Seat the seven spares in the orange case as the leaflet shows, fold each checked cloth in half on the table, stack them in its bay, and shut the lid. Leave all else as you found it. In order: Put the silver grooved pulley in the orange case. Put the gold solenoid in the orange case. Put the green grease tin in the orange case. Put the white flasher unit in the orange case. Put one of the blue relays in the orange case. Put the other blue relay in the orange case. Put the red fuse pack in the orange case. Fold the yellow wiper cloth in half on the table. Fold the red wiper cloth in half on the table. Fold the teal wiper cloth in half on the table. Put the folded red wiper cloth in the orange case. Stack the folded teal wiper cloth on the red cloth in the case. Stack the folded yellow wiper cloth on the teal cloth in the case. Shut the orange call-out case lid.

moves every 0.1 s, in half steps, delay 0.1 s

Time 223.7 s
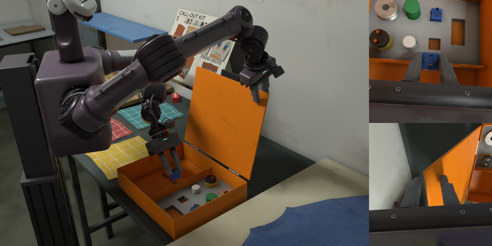C527 R552631548517593534425534443032e481572476 L481693538536579450419499441027e462625649

L506506473
L501502491497500499497
L498498501499500498497
L497498503500500500497
hold
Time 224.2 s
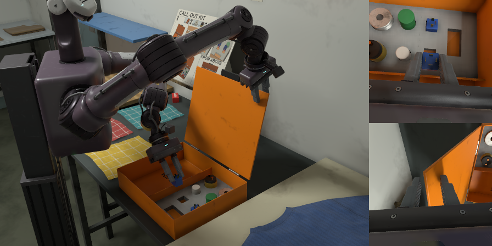C527 R552631548517593534425534443032e481572476 L483695533538576448420500440027e464628644

L500498500500500500497
L498500501500500500497
L498500501500500500497
L499498503500500500497
L498498501499500498497
L498498501499500498497
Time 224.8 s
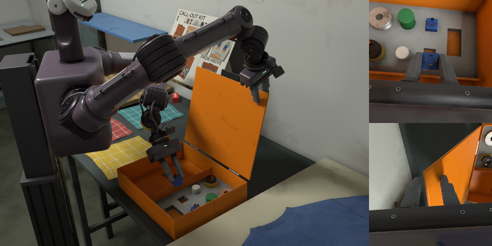C527 R552631548517593534425534443032e481572476 L483695533538577448420499440027e464628644

L496498501500500500500
L498498501
L498498501500500500497
L501504497500500500497
L504512492500500500497
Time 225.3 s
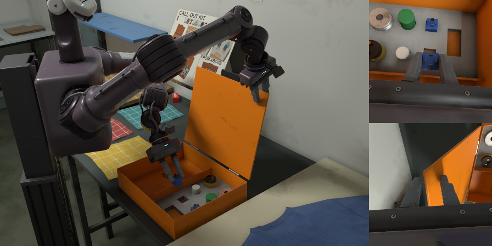C527 R552631548517593534425534443032e481572476 L483695533538576448420500440027e464628644

L508524487500500500497
L511532484
L513534481500500500497
L513532483502500499497
L508526487502500499497
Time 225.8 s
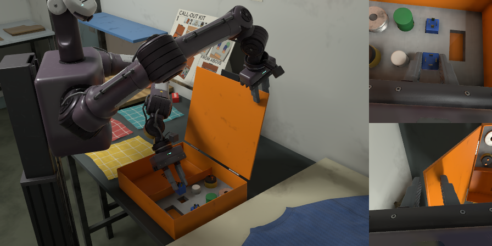C527 R552631548517593534425534443032e481572476 L486702529538577448420500440027e465632640

L503516495
L498506501
L499502503498500501497
L498500501498500501497
L498498501499500498497
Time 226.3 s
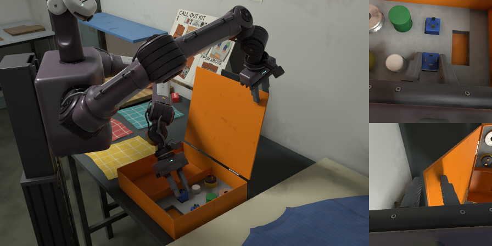C527 R552631548517593534425534443032e481572476 L487706528538577449420500440027e466635638

hold
hold
hold
L497500503
L497504503
L498506501500500500497
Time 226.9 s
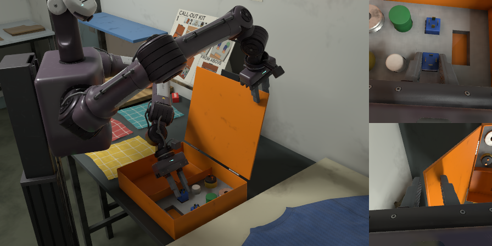C527 R552631548517593534425534443032e481572476 L487706528539577448420500440027e466635639

L498506501500500500497
L498506501500500500497
L498508501500500500497
L498508501500500500497
L498508501500500500497
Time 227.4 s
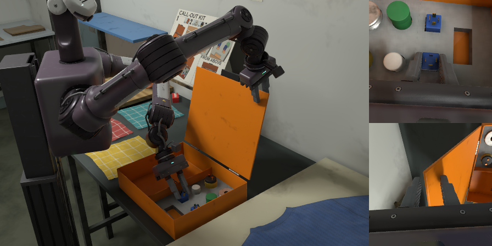C527 R552631548517593534425534443032e481572476 L487709528538577449420500440027e465636638

L498506501500500500497
L498504501500500500497
L498502501500500500497
L496500501500500500497
L496500501500500500497
L498500501500500500497
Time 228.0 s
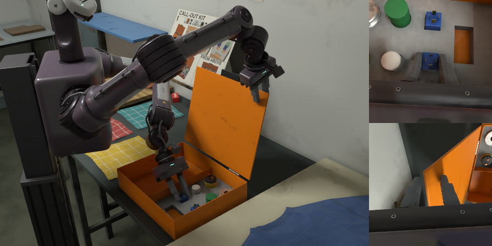C527 R552631548517593534425534443032e481572476 L487710528538577449420500440027e465637638

L498500501500500500506
hold
hold
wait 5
L498490501
L499482503
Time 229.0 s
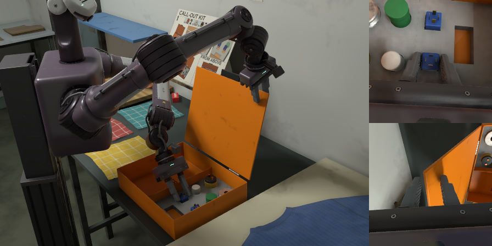C527 R552631548517593534425534443032e481572476 L487710528538577449420500440033e465637638

L499470504
L499464509500500500503
L496458520503500503500
L494456534509502508505
L493454549514504510500
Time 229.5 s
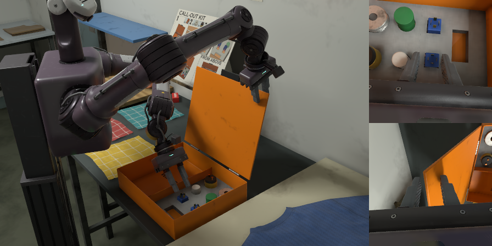C527 R552631548517593534425534443032e481572476 L486701531537578450420500441038e466632640

L492452558516504511500
L489456569517502513500
L487464576517502513504
L486474583514502510500e469460546
L483484588511502507500e456468557
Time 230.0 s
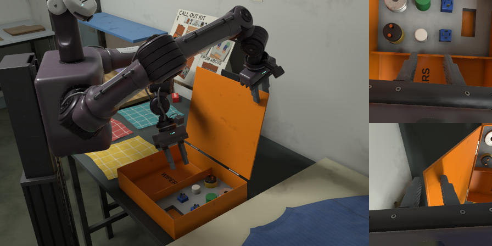C527 R552631548517593534425534443032e481572476 L485690549527588461418500443042e463620647

L480490593511500507500
L479494596511500507503
L479494596509500508500
L477496596509500508504
L474498599508496506500
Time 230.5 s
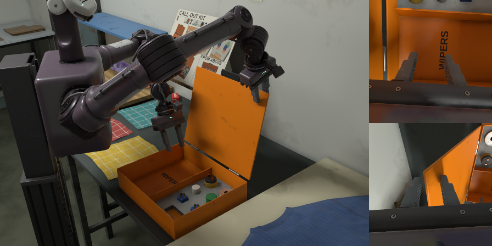C527 R552631548517593534425534443032e481572476 L480688574521593470418500443049e448614664

L470500601505490503505
L467502604503488503500
L466504606503488503505
L466504606505488503500
L465506604505488503505
